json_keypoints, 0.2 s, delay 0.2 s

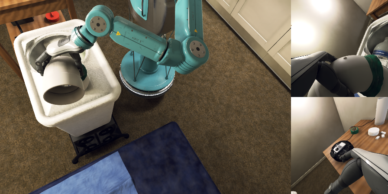R 455 -436 634, 53 67 -52, 56 -74 -38, 96, tips 15 -12 123, 21 106 124, 4 106 125. L 601 339 599, 26 18 -95, -91 38 -18, 96, tips 15 10 123, 22 -103 125, 4 -103 126. Camera 583 757 1135, -30 -36 -88, -87 47 10
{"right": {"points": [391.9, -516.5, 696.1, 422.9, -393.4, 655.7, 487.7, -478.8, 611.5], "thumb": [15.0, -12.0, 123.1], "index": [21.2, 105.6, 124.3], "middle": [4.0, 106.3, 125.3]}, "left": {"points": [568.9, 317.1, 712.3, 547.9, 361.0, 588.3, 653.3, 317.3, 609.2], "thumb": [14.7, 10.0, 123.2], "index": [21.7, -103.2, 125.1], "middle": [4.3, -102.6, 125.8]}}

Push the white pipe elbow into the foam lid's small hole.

{"right": {"points": [391.8, -516.7, 696.0, 422.8, -393.5, 655.7, 487.6, -478.9, 611.5]}, "left": {"points": [579.3, 311.7, 706.6, 564.1, 353.2, 583.7, 657.7, 314.5, 602.2], "thumb": [15.8, -39.1, 123.3], "index": [18.7, -70.2, 128.9], "middle": [6.3, -78.9, 124.7]}}
